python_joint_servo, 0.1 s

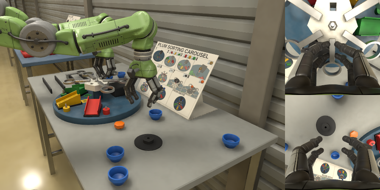R joints 21 13 50 39 135 127 -8, 560 -378 154, 0 0 -100, -53 85 0, 51, tips 19 -33 147, 18 34 147, -18 34 146, -18 -34 147. L joints -16 36 9 54 137 132 88, 588 30 129, -10 -6 -99, -48 87 0, 9, tips 19 11 145, 18 -14 145, -18 -13 145, -18 12 145. Torso joints 804. Base. Camera 159 -1019 489, 49 78 -39, 85 -53 0
right.servo_j([0.363, 0.222, 0.872, 0.680, 2.363, 2.209, -0.134])
right.gripper.move(0.051)
right.move_thumb(0.019, -0.033, 0.147)
right.move_index(0.018, 0.034, 0.147)
right.move_middle(-0.018, 0.034, 0.146)
right.move_ring(-0.018, -0.034, 0.147)
left.servo_j([-0.279, 0.635, 0.164, 0.943, 2.387, 2.299, 1.533])
left.gripper.move(0.009)
left.move_thumb(0.019, 0.011, 0.145)
left.move_index(0.018, -0.014, 0.145)
left.move_middle(-0.018, -0.013, 0.145)
left.move_ring(-0.018, 0.012, 0.145)
torso.move(0.804)
base.move(0.000, 0.000, 0.000)

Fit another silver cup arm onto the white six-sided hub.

right.servo_j([0.363, 0.223, 0.871, 0.679, 2.363, 2.209, -0.134])
right.move_middle(-0.018, 0.033, 0.146)
left.servo_j([-0.279, 0.633, 0.163, 0.944, 2.388, 2.297, 1.535])
left.gripper.move(0.000)
left.move_thumb(0.019, 0.003, 0.141)
left.move_index(0.018, -0.002, 0.140)
left.move_middle(-0.018, -0.001, 0.140)
left.move_ring(-0.018, 0.000, 0.140)
